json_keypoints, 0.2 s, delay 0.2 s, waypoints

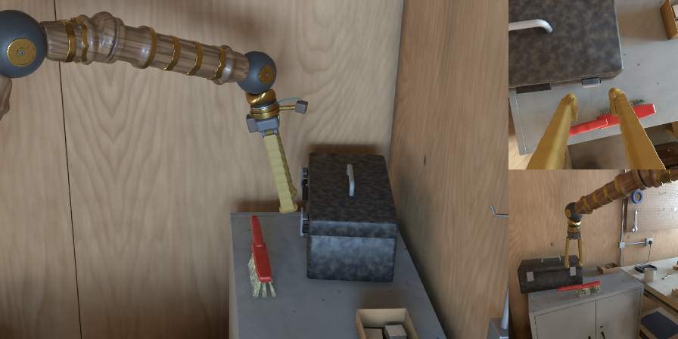R 905 413 187, 26 -2 -97, -9 -100 0, 59. Camera 703 -1391 1089, 6 91 -42, 100 -6 2
{"arm": {"points": [874.2, 415.5, 302.6, 908.8, 452.0, 186.8, 901.4, 373.6, 186.7]}}

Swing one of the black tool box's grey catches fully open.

{"arm": {"points": [899.9, 413.3, 264.3, 933.6, 444.2, 148.2, 927.2, 376.8, 148.2]}}
